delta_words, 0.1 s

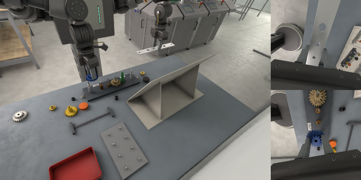R -192 432 519, 1 100 0, 66 -1 -75, 33. L 160 404 779, 0 100 0, 52 0 -86, 39. Base. Camera 1401, 5 71 70, 100 -6 0

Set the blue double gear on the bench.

R left 51 down 8 near 20 cw 3 close 10 L up 1 tipaway 0 close 10 B500500500
